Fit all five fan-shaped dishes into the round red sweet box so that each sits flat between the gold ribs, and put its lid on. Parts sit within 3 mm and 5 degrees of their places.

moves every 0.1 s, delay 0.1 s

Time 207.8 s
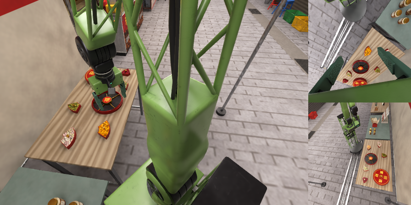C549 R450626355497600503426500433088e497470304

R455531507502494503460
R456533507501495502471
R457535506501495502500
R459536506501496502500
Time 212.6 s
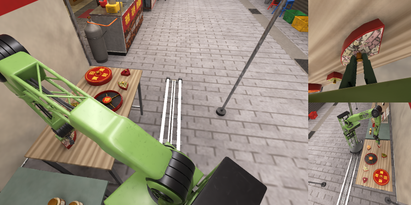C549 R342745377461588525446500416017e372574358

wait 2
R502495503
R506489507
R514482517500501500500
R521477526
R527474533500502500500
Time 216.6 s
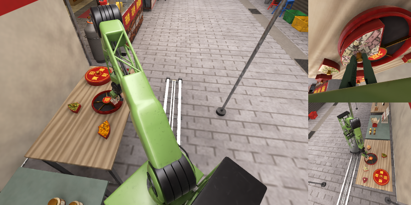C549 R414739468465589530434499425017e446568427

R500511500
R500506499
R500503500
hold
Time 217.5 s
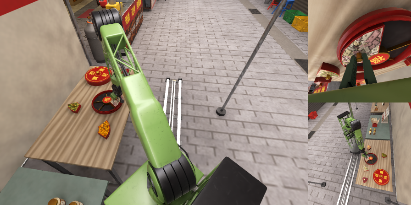C549 R413743468465588530434500425020e445573429

hold
hold
hold
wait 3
R500496500
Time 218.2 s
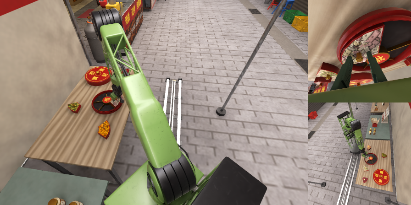C549 R413743468465588530434500425039e445573429

R500491500
R500486499
R499483497500501500500
R498484491500505500500
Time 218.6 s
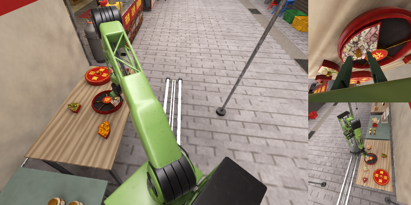C549 R413739468465588530434500425039e446570428

R497486482500509500500
R495493471500513500500
R494498464501516500500
R492500460501518500500
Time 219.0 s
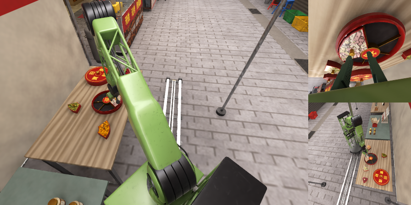C549 R411734456471588537422500438039e437563420

R493500458500519500500
R493500458500520500500
R493500458501520500500
R493500457501520500500
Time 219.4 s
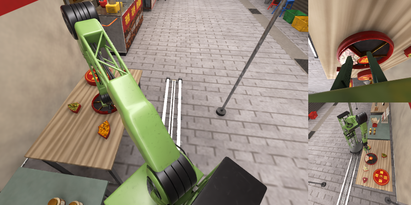C549 R409734440480588544408499460039e425563412

R493500457500520500500
R493501457500520500500
R493501457501520500500
R493500457501519499500
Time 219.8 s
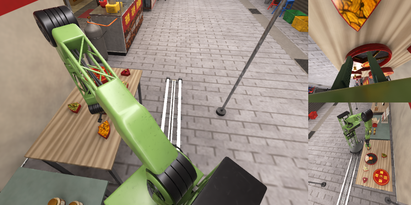C549 R406734422494587548401499489039e408563398

R493500456500519499500
R493500456500520500500
R493501457500520500500
R493503457500519499500
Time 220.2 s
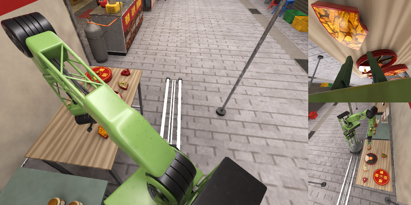C549 R403734403508587549402499518039e392564380

R494505459501518499500
R494505465501516500500
R496504472500513500500
R498503483499508500500
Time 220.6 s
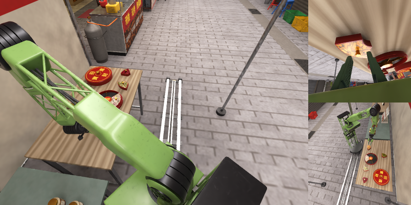C549 R400736387520586546409499542039e380566364

R499502492499504499500
R500501498
R500500499500500500500
hold
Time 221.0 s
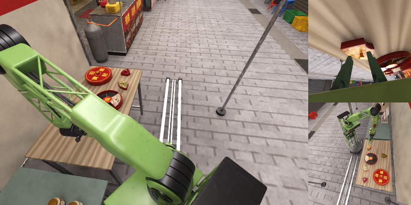C549 R400737383524587544412500547039e377566360

R500500500
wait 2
R503502505
R506505511
R509511519
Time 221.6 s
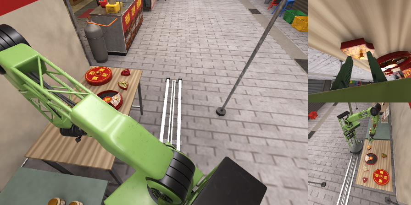C549 R400737384523587544412500547039e377567361

R512515524
R512515523
R510514518
R505510510
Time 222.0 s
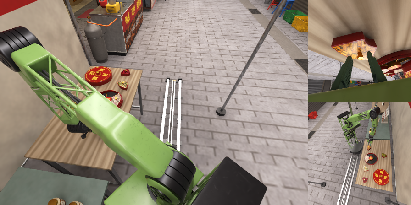C549 R405742393523587544412500547039e380572371

R502505505
R500501501
hold
R500500500500501500461
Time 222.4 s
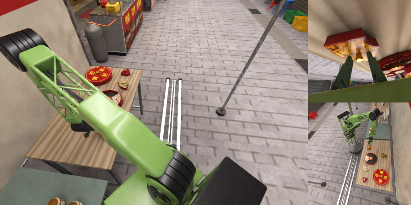C549 R406745396523587544412500547039e381575374

R500500500
hold
hold
hold
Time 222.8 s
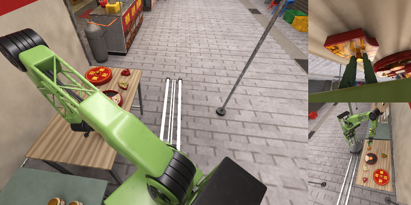C549 R406745396524587544412500548017e381575374

hold
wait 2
R500495501500498500500
R499489504500496500500
R496482510500492500500
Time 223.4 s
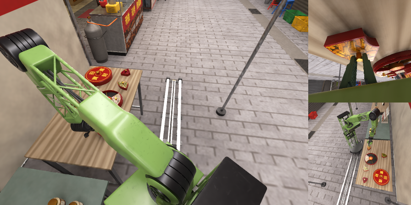C549 R406744396523587544411500546017e382573374

R494477515500489500500
R493474518501486500500
R492475520501484500500
R492481520500483500500
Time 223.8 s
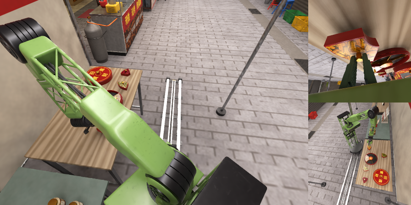C549 R404734403515586548404500529017e389563377

R492487521500483500500
R492493521500484500500
R491498520500484500500
R492500520500483500500
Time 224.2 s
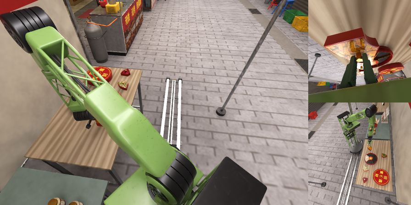C549 R400730410504587550400500508017e395559381

R492500520500483501500
R492499521500483501500
R491499520500483500500
R492499520501483500500
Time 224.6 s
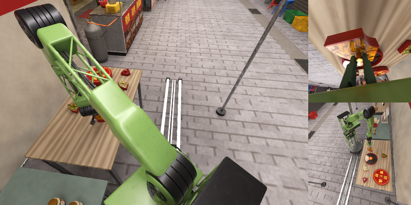C549 R396730420490587549402500480017e403559390

R492499520501483500500
R492499520500484500500
R491499520500484500500
R492500519500483501500
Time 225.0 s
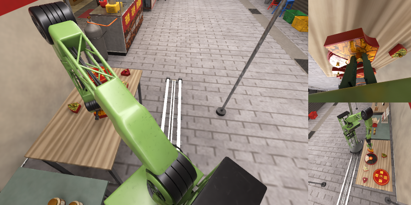C549 R393729428480586546409501459017e409559396

R492500519500483501500
R492500519500483500500
R492499519500483500500
R492499519500484500500
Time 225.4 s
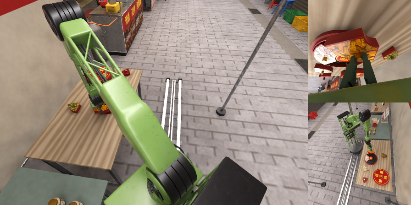C549 R389730437467586539424501435017e418560404

R493499520500484500500
R492500519500483500500
R493500519500483501500
R493499519500483501500
